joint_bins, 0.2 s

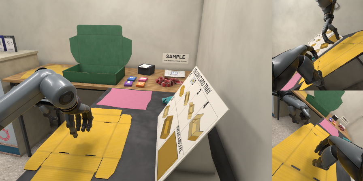R joints 29 17 -21 101 53 -89 -34, 551 -44 69, -1 -1 -100, 23 97 -1, 23, tips 17 27 123, 25 66 125, 6 67 124, -14 67 121. L joints -37 8 -30 124 -43 -14 36, 443 111 45, 63 -13 -77, -75 15 -64, 26, tips 17 -17 108, 27 -76 109, 6 -44 75, -13 -40 67. Torso joints 633. Base. Camera 721 -630 444, 7 93 -35, 100 -7 1

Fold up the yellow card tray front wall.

125 128 125 122 128 134 120 61 128 128 128 128 128 128 128 128 128 128 128 128 126 119 131 119 124 138 126 70 128 128 128 128 128 128 128 128 128 128 128 128 128 128 128 128
